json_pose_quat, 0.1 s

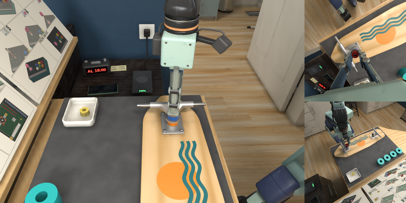R 415 -239 106, 0 0 -100, 48 88 0, 24. Base. Camera 603 149 466, -25 -73 -64, -95 32 0
{"arm": {"position": [0.415, -0.239, 0.106], "rotation": [0.001, 0.247, 0.969, 0.000], "gripper": 0.024}, "base": [0.000, 0.000, 0.000]}

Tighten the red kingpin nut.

{"arm": {"position": [0.416, -0.238, 0.107], "rotation": [0.001, 0.264, 0.965, 0.000], "gripper": 0.035}}
